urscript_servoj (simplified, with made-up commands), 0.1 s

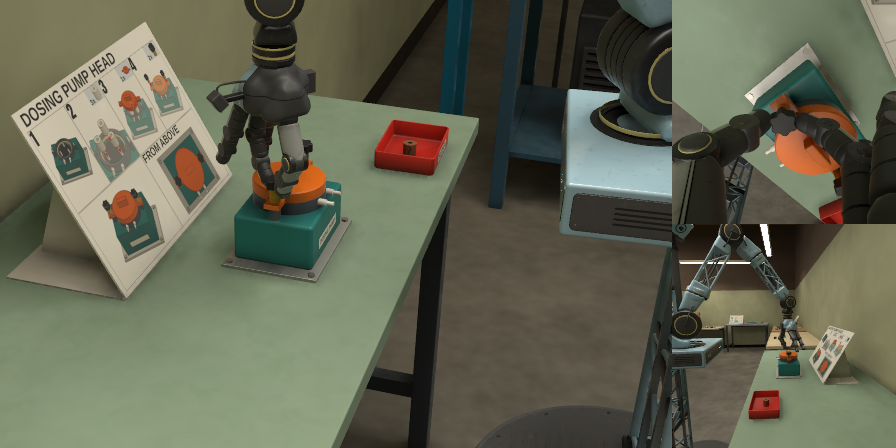R joints -23 23 -4 118 3 39 63, 585 188 150, -1 0 -100, 68 -73 -1, 23, tips 0 -25 176, 30 104 173, 0 21 177, -30 94 176. Torso joints 496. Camera 248 1566 856, 15 -86 -48, -98 -19 3
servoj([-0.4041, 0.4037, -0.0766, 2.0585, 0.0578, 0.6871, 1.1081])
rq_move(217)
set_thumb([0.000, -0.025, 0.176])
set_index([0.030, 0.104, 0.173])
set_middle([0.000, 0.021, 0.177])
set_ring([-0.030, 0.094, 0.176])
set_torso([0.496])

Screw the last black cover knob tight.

servoj([-0.4704, 0.4049, -0.1533, 2.0593, 0.0988, 0.6875, 1.3819])
rq_move(242)
set_thumb([0.000, -0.018, 0.174])
set_index([0.030, 0.106, 0.171])
set_middle([0.000, 0.011, 0.174])
